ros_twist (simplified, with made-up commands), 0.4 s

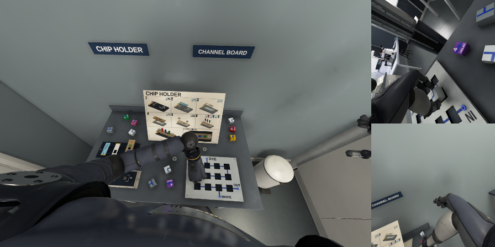R 377 -392 411, 51 72 -47, 86 -47 22, 96, tips 15 -12 123, 21 106 124, 4 106 125, -13 107 122, -28 104 102. L 291 -13 39, 17 -33 -93, 98 13 13, 13, tips 16 -27 124, 16 -66 125, 6 -45 63, -10 -43 56, -22 -41 51. Base. Head 12 54. Camera 121 15 698, 57 12 -81, 21 -98 0

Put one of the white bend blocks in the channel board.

right_twist: {linear: {x: 0.000, y: 0.000, z: 0.000}, angular: {x: 0.00, y: 0.00, z: 0.00}}
right_gripper: {position: 0.096}
right_thumb: {thumb_x: 0.000, thumb_y: 0.000, thumb_z: 0.000}
right_index: {index_x: 0.000, index_y: 0.000, index_z: 0.000}
right_middle: {middle_x: 0.000, middle_y: 0.000, middle_z: 0.000}
right_ring: {ring_x: 0.000, ring_y: 0.000, ring_z: 0.000}
right_little: {little_x: 0.000, little_y: 0.000, little_z: 0.000}
left_twist: {linear: {x: 0.002, y: 0.004, z: -0.013}, angular: {x: -0.18, y: 0.14, z: 0.00}}
left_gripper: {position: 0.000}
left_thumb: {thumb_x: 0.000, thumb_y: 0.000, thumb_z: 0.000}
left_index: {index_x: 0.000, index_y: 0.000, index_z: 0.000}
left_middle: {middle_x: 0.000, middle_y: 0.000, middle_z: 0.000}
left_ring: {ring_x: 0.000, ring_y: 0.000, ring_z: 0.000}
left_little: {little_x: 0.000, little_y: 0.000, little_z: 0.000}
cmd_vel: {linear: {x: 0.000, y: 0.000}, angular: {z: 0.000}}
head: {pan: 0.00, tilt: 0.00}
